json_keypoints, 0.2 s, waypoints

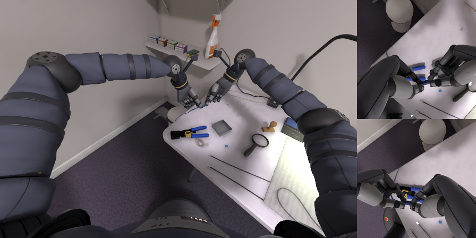R 553 -114 941, -67 47 -57, 69 11 -72, 0, tips 15 42 125, 17 54 126, 7 45 63, -10 43 56, -22 42 51. L 539 -78 936, -40 -70 -59, -64 -25 73, 0, tips 17 -40 125, 17 -54 126, 6 -45 62, -10 -43 56, -22 -42 51. Base. Head 2 50. Camera 128 3 1322, 65 3 -76, 4 -100 0
{"right": {"points": [634.1, -170.8, 1009.4, 546.5, -115.2, 948.3, 560.2, -113.0, 933.9], "thumb": [14.8, 41.6, 124.6], "index": [16.7, 53.8, 125.6], "middle": [6.5, 44.9, 63.0], "ring": [-9.8, 42.6, 56.3], "little": [-21.9, 41.9, 51.3]}, "left": {"points": [586.7, 6.8, 1007.2, 532.8, -80.1, 943.7, 545.5, -75.1, 929.1], "thumb": [17.2, -39.8, 125.0], "index": [17.4, -53.9, 125.9], "middle": [6.3, -45.5, 62.2], "ring": [-10.0, -43.1, 55.6], "little": [-21.8, -41.7, 51.2]}, "base": [0.0, 0.0, 0.000], "head": [0.041, 0.865]}

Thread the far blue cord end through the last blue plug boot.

{"right": {"points": [634.3, -171.0, 1009.7, 546.7, -115.4, 948.6, 560.4, -113.2, 934.2], "thumb": [15.9, 53.8, 120.4], "index": [18.6, 42.3, 121.0], "middle": [6.5, 44.9, 62.9], "ring": [-9.9, 42.7, 56.2], "little": [-21.8, 41.7, 51.7]}, "left": {"points": [586.6, 7.1, 1007.2, 532.6, -79.8, 943.7, 545.4, -74.7, 929.1], "thumb": [17.2, -37.8, 125.0], "index": [17.4, -56.9, 125.9], "ring": [-10.2, -43.4, 55.4], "little": [-21.4, -41.7, 51.2]}}
